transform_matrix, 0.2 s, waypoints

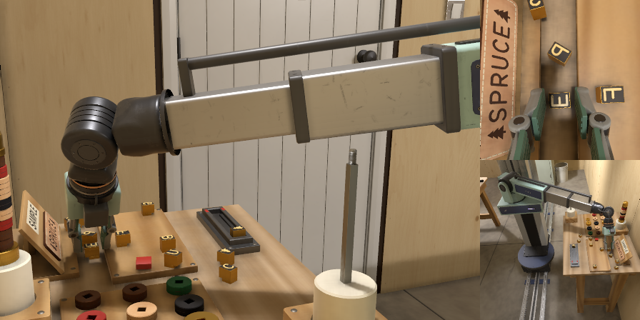R 467 675 813, 54 2 -84, 4 -100 0, 30. Base. Camera -353 719 1140, 91 -32 -24, -33 -94 0
matrix: 0.843 0.035 0.537 0.467 0.028 -0.999 0.021 0.675 0.537 -0.003 -0.843 0.813; gripper: 0.030
base: 0.000 0.000 0.000

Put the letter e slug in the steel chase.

matrix: 0.843 0.035 0.536 0.467 0.028 -0.999 0.021 0.675 0.537 -0.003 -0.844 0.813; gripper: 0.002
